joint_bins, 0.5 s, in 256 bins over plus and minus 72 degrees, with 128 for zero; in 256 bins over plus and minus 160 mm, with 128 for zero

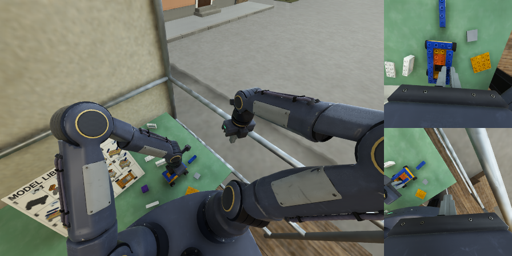R joints 27 -9 17 123 -19 63 4, 292 -305 304, 0 0 -100, -10 -99 0, 0. L joints -30 56 12 114 -50 34 17, 321 -42 91, 0 0 -100, -93 -37 0, 9. Torso joints 537. Base. Camera 43 -27 804, 58 -21 -79, -34 -94 0

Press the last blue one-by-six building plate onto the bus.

128 128 128 128 128 128 128 0 128 130 127 127 127 127 128 0 128 128 128 128
